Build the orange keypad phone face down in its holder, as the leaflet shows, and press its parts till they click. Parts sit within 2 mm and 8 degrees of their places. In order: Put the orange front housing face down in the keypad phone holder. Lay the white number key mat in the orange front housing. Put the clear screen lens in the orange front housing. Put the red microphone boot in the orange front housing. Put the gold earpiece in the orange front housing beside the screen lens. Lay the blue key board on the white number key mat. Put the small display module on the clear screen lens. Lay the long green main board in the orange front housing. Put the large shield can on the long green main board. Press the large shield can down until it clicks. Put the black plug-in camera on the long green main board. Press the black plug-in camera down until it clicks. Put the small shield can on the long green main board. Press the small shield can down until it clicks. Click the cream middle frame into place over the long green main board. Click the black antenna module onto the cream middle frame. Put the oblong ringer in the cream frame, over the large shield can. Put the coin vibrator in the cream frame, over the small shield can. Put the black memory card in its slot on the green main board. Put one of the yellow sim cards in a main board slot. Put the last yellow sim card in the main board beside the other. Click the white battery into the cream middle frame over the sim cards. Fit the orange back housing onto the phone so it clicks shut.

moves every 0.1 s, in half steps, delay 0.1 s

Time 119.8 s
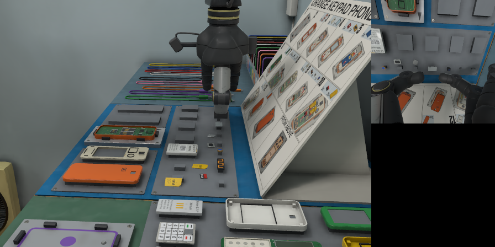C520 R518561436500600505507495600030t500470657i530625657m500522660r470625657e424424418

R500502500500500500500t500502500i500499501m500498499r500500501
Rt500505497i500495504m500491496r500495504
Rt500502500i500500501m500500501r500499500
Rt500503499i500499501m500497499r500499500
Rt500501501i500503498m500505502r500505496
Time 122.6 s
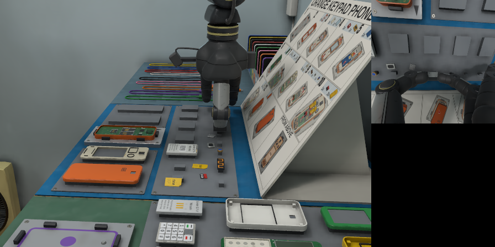C520 R518568436500600505507495600018t500478658i530621660m500519660r470622660e426429418

Rt500501500i500503497m500499500r500503497
Rt500501500r500501499
Rt500501500i500504496r500499500
Rr500498502
Ri500505495r500501499
Ri500505495m500499500r500501500
Ri500505496r500499501
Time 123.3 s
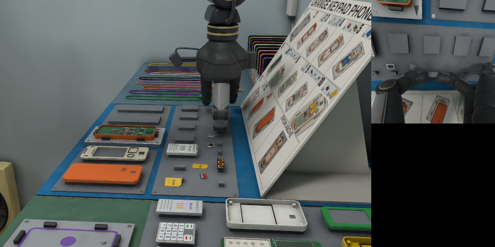C520 R518568436500600505507495600017t500478658i530618663m500518660r470624658e426429418

Rr500498502
Ri500504497r500497502
Rt500501500
Rr500499501
R499496498
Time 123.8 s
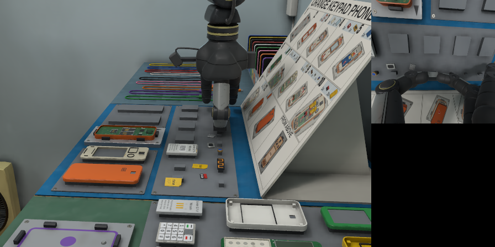C520 R518568436500600505507495600016t500478658i530622659m500518660r470620660e426429418

R500492500i500499500r500499501
R500484500i500499501m500499500r500499501
R494478500t500502500i500503497r500504496
R473476491
R461480488
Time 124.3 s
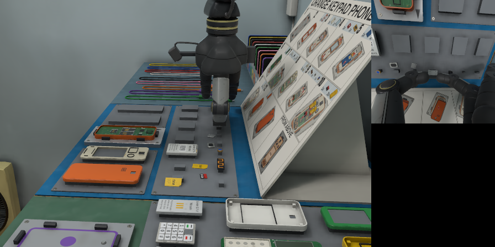C520 R516564435500600505507495600014t500480658i530622659m500517660r470621660e424424417

Rr500503497
Ri500503497m500501500r500503497
Ri500503497r500503497
Rr500503497
Rt500499500i500503497r500503497
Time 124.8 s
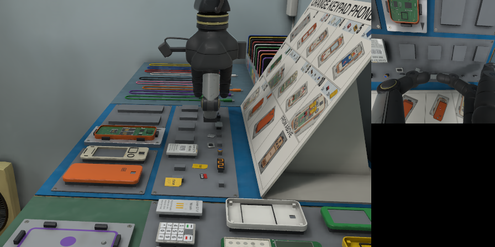C520 R513563434501600505507495600014t500480658i530619662m500517660r470619662e423421416

R505498503t500496500i500503497m500504500r500503497
R512496505t500495500i500503497m500505500r500506494
R518494505i500507494
R518496505
R516496506500502500500i500508493
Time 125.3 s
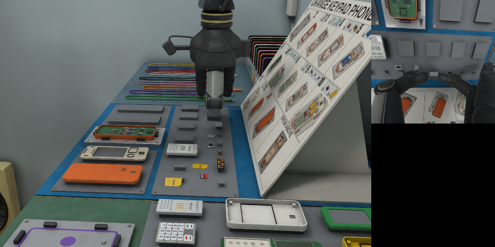C520 R516562435500600505507495600023t500476658i530622660m500522660r470619662e424423417

R512496505i500503497
R509496502
R504498501
hold
hold
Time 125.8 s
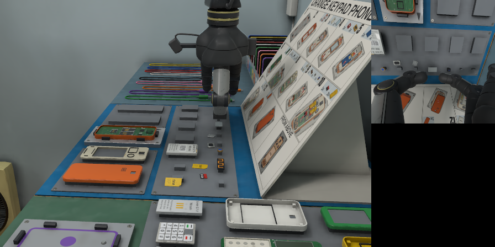C520 R518561436500600505508495600024t500475658i530625657m500522660r470619662e424424418

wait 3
R500510500
R502522499
R502528499
R502524499
R500516500
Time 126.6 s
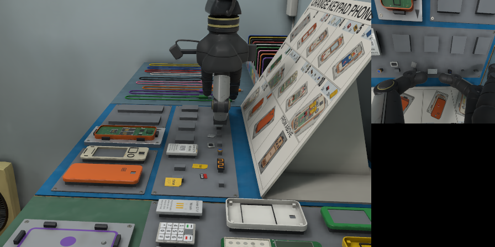C520 R518565436500600505508495600024t500475658i530625657m500522660r470619662e425427418

R498512501
R500508500
R500504500
R500502500
hold
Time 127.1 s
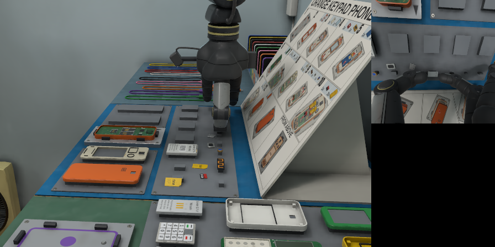C520 R518568436500600505508495600024t500475658i530625657m500522660r470619662e426429418

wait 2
Rt500504500m500497500
Rt500505500m500495500
Rt500501500m500499500
Rt500500499i500498502m500500499r500505496
Rt500500499i500500501m500499500r500506495
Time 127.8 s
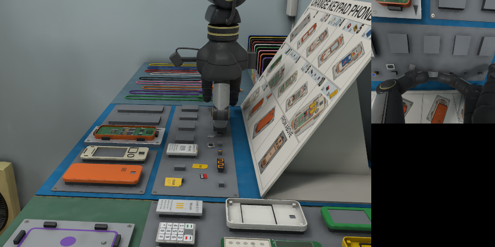C520 R518568436500600505508495600018t500478658i530625657m500520660r470619662e426429418

Rt500499500m500499500
Ri500499501r500502498
Rt500500501m500499500
Rt500501500i500499501r500499501
Rt500501500r500498502
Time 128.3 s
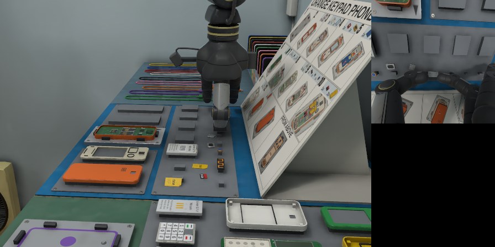C520 R518568436500600505508495600018t500478658i530623658m500519660r470623658e426429418

Rt500502500i500501499r500501499
Rt500501500
Ri500500499r500501499
Rr500501499
Ri500500499r500501499
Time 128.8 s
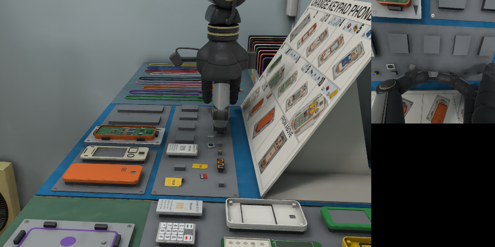C520 R518568436500600505508495600017t500479658i530620661m500519660r470621660e426429418

hold
hold
R500496500i500505496m500499500
R500492500i500505496r500502498
R500484500
R495478497r500502498
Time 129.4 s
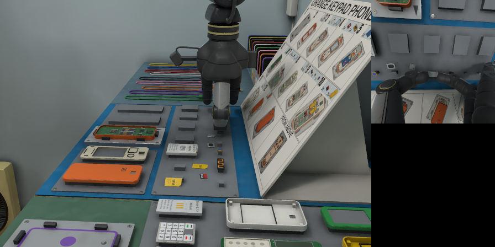C520 R518567436500600505508495600017t500479658i530620661m500518660r470620661e426428418

R475476492
R450478485
R426486479500498500500m500498499r500503497
R414494474
R407500472
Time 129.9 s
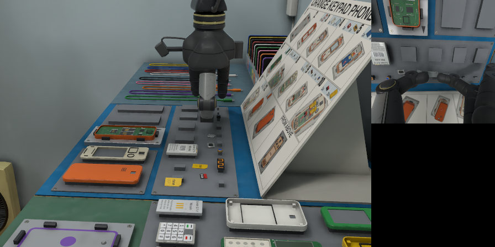C520 R509562433501600505507495600017t500479658i530622660m500518660r470618663e421418415

R408500473
R408500473
R412500474
R427504476
R448510483
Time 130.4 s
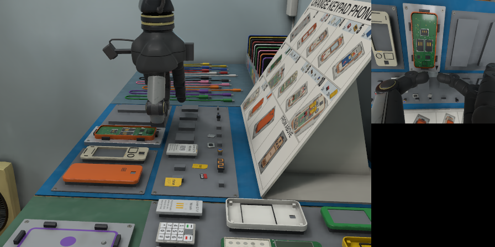C520 R486562426501600505507495600017t500479658i530622660m500518660r470616664e411405409

R473514493
R491514498
R500510500
R502506499
R500502500
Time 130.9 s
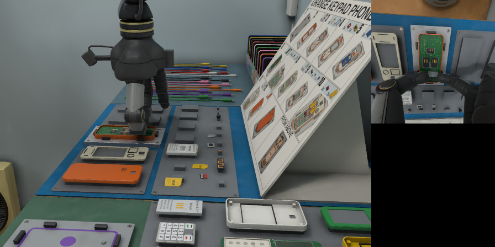C520 R479565424500600505507495600017t500479658i530622660m500518660r470616664e409404407

hold
hold
R500500500
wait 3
R500502500
hold
hold
R500500500
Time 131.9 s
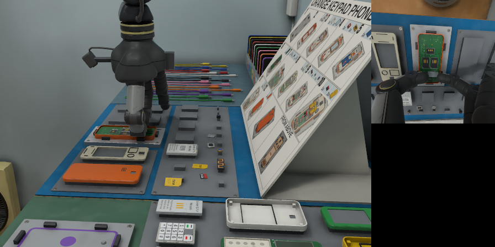C520 R479566424500600505507495600017t500479658i530622660m500518660r470616664e410404407

R500500500500498500500
hold
hold
R499498502
R499498504
R501498502
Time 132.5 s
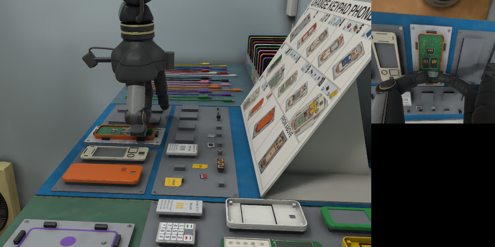C520 R479566424500600505506495600017t500479658i530622660m500518660r470616664e410404407

R499498498
R499500498
R499502498
R500504500
Rm500499500
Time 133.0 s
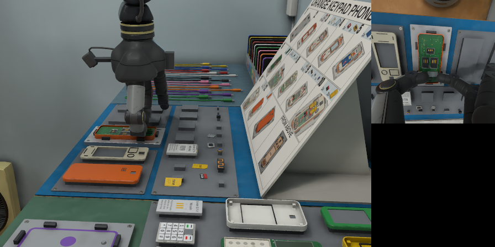C520 R479566424500600505506495600015t500479658i530622660m500517660r470616664e410404407

Rt500501499
hold
hold
hold
Rt500501500r500503497
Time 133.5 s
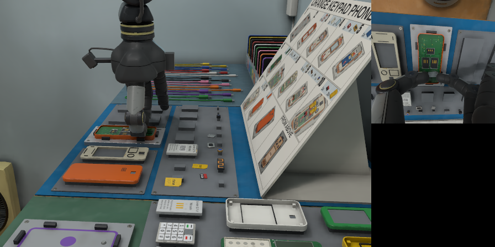C520 R479566424500600505506495600014t500479658i530622660m500517660r470616664e410404407

hold
Rt500499500i500501499m500502500r500507494
Rt500497500i500503497m500504500r500509493
hold
Ri500504496r500505496
Rr500503497
